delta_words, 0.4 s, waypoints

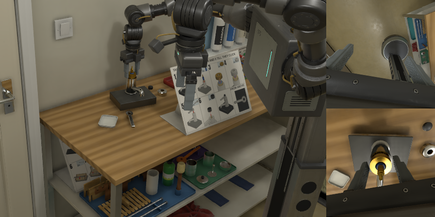R -80 931 1941, 0 100 0, 73 0 69, 52. L 91 519 989, 0 100 0, -12 0 99, 110. Base. Camera 1890, 4 50 87, 100 -8 0

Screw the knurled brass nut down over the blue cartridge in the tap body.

R up 3 near 1 ccw 49 L right 0 B500500500
